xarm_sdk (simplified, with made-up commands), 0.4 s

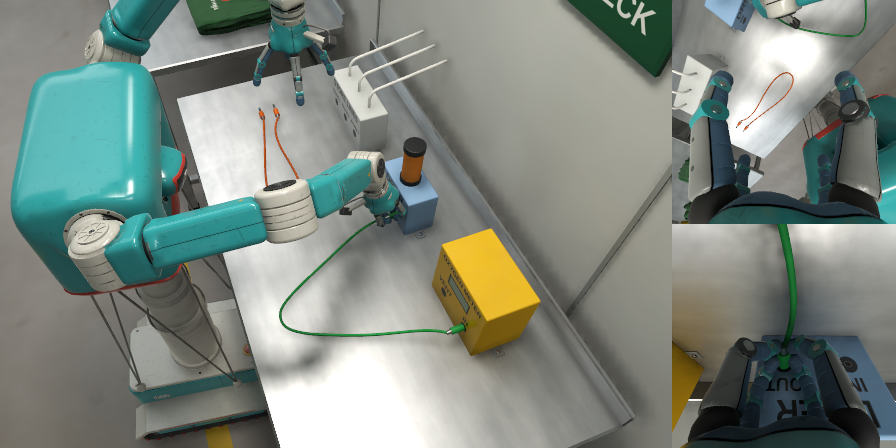R 609 -88 53, 33 5 -94, 55 80 23, 12, tips 0 -11 122, 10 0 122, 0 14 123, -15 0 122. L 416 16 426, 0 0 -100, 0 -100 0, 126, tips 0 73 123, 73 0 123, 0 -73 123, -73 0 123. Base. Camera 327 -851 1107, 11 58 -80, 98 -20 -1
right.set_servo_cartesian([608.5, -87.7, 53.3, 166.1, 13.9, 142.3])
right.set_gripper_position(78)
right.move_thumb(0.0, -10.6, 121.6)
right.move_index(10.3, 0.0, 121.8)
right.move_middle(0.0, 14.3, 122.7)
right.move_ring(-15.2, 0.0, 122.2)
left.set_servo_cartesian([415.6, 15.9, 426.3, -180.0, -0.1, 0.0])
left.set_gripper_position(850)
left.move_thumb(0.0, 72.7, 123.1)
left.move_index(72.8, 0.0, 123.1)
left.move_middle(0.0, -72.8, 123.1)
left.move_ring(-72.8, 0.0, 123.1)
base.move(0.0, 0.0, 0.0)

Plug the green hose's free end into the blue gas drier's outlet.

right.set_servo_cartesian([613.1, -87.2, 54.5, 165.1, 14.5, 141.9])
right.set_gripper_position(0)
right.move_thumb(0.0, 20.4, 94.0)
right.move_index(-29.6, 0.0, 77.9)
right.move_middle(0.0, -28.4, 77.7)
right.move_ring(26.1, 0.0, 80.0)
left.set_servo_cartesian([418.8, 16.5, 425.0, -180.0, 0.0, 0.0])
